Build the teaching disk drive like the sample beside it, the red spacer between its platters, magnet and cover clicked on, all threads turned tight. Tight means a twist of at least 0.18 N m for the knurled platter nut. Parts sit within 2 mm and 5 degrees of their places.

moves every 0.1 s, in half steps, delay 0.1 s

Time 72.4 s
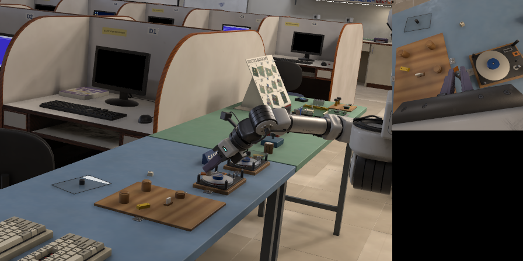C512 R518617657448575541562500579014e633582661

R539500568500574500500
R541500567499574498500
R541502564499572498500e453476506
R541502559500572500500e460446502
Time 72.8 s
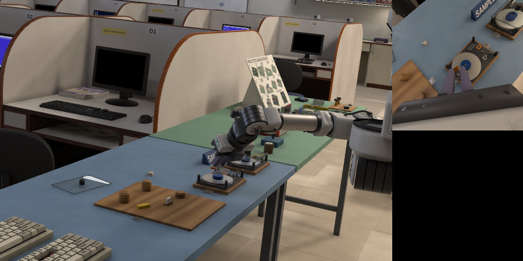C512 R527617672476575562594500535014e625578663

R540500558500572500500e459418496
R542500557498570501500e457414490
R539504552498566501500e457436490
R530514540500548500500e468462493
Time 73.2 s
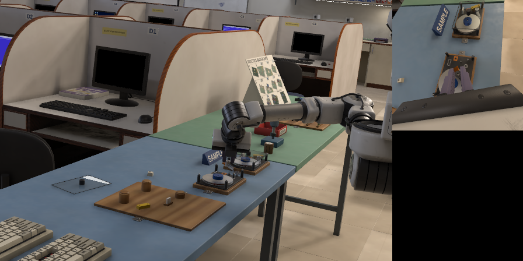C512 R536617685511575566598500483014e616562661

R519522529500528500500e483488498
R509522516500512500500
R502518503
R500510500
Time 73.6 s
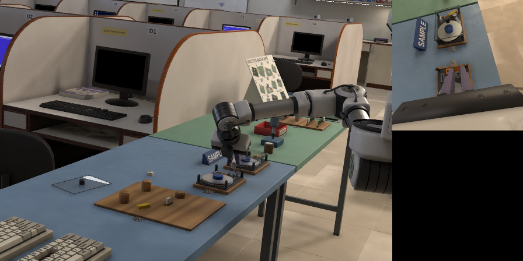C512 R540622690524574562593500464014e613561661

hold
hold
hold
R500502500
R502506499497502499500
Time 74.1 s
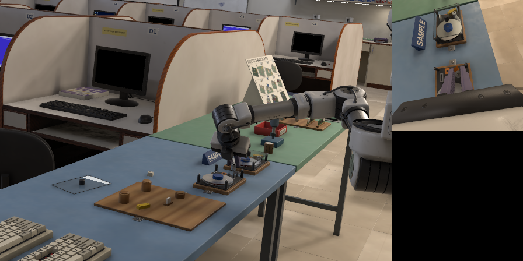C512 R540622690524575562593500464014e614562661

R502510499
R502512499497500499500
R502512499497500499500
R502512499
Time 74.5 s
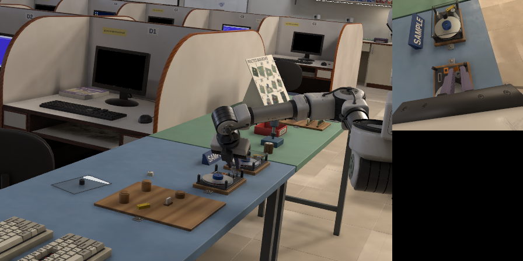C512 R540625690525576561593499464014e613563662

R500512500
R500512500
R500510500
R500510500
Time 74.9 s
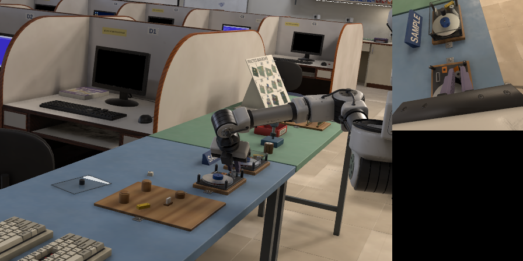C512 R540627690525576560593499464014e613564662

R500510500
R500510500
R500508500
hold
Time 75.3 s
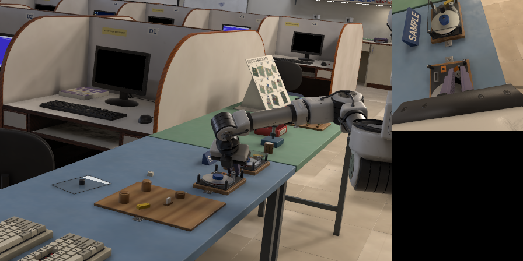C512 R540629690525576561593499464014e613565662

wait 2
R500502500498500501510
R500502500498500501508
R500502500500500500500
hold
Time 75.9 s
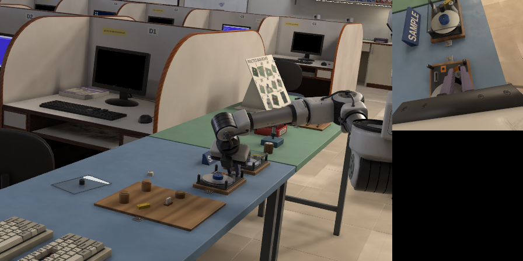C512 R540629690524576560593499464024e613565662

hold
R502498499
hold
R500500500
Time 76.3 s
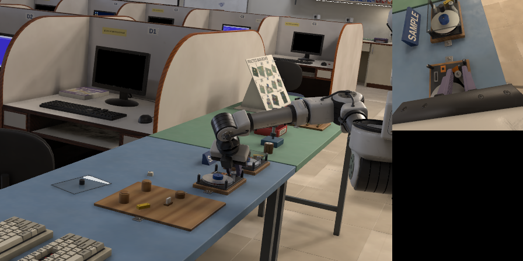C512 R540629690524576560593499464022e613565662

hold
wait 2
R500482500
R495464496500498500503
R481458483500482500500
